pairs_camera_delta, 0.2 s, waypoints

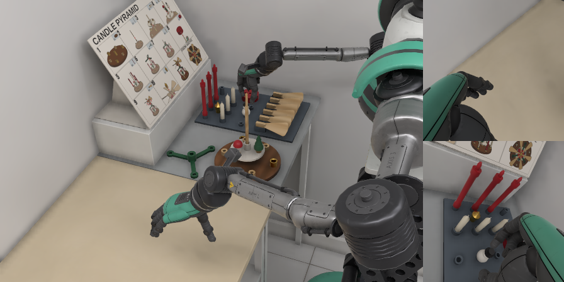R 120 -148 1707, 2 80 60, -55 -49 68, 21, tips 15 21 124, 15 72 125, 6 43 74, -10 40 66, -22 39 59. L -55 196 1121, 6 78 62, 93 17 -31, 96, tips 15 12 123, 21 -106 124, 4 -106 125, -13 -107 122, -28 -104 102. Base. Camera 1075, -6 -78 -62

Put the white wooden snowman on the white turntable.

R: position x=-2 y=-5 z=+40 rotation rx=+1.5 ry=-1.2 rz=-3.4 grip=+1 thumb thumb_x=+0 thumb_y=+0 thumb_z=+0 index index_x=+0 index_y=+0 index_z=+0 middle middle_x=+0 middle_y=+1 middle_z=+0 ring ring_x=+0 ring_y=+0 ring_z=-1 little little_x=+1 little_y=+0 little_z=+0 | L: position x=+0 y=+0 z=+0 | base forward=+0 left=+0 turn_left=+0.0
